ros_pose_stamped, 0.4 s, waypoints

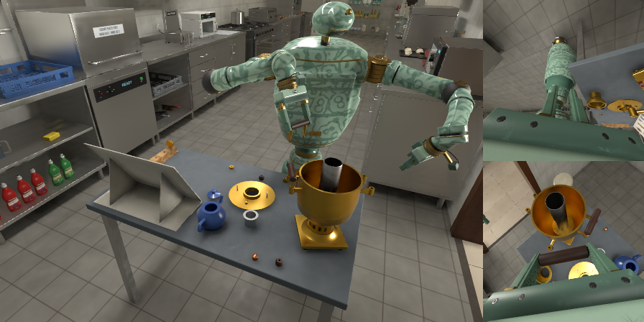R 493 -133 390, 38 31 -87, 64 -77 0, 85. L 433 299 206, -43 -27 -86, 54 -84 -1, 21. Base. Camera 1390 -265 788, -85 -6 -52, -7 100 0
right_pose: {position: {x: 0.4927, y: -0.1331, z: 0.3902}, orientation: {x: -0.909, y: -0.330, z: -0.241, w: 0.086}}
right_gripper: {position: 0.0849}
left_pose: {position: {x: 0.4331, y: 0.2988, z: 0.2062}, orientation: {x: 0.926, y: 0.272, z: -0.252, w: 0.070}}
left_gripper: {position: 0.0208}
base: {forward: 0.0000, left: 0.0000, turn_left: 0.000}

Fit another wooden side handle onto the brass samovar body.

right_pose: {position: {x: 0.5400, y: 0.0078, z: 0.3932}, orientation: {x: -0.799, y: -0.543, z: -0.216, w: 0.141}}
right_gripper: {position: 0.0751}
left_pose: {position: {x: 0.4329, y: 0.2990, z: 0.2062}, orientation: {x: 0.926, y: 0.272, z: -0.252, w: 0.070}}
base: {forward: 0.0001, left: 0.0001, turn_left: 0.000}
